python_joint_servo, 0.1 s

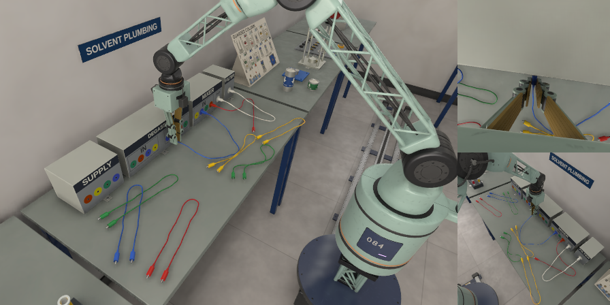R joints 77 44 86 0 49 12, 223 -852 889, 0 0 -100, -100 -1 0, 12. Torso joints 41. Camera 959 -192 1651, -67 -37 -65, -52 85 5
arm.servo_j([1.348, 0.776, 1.509, -0.001, 0.852, 0.213])
arm.gripper.move(0.012)
torso.move(0.041)

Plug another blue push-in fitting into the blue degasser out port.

arm.servo_j([1.350, 0.780, 1.500, -0.001, 0.857, 0.220])
arm.gripper.move(0.000)
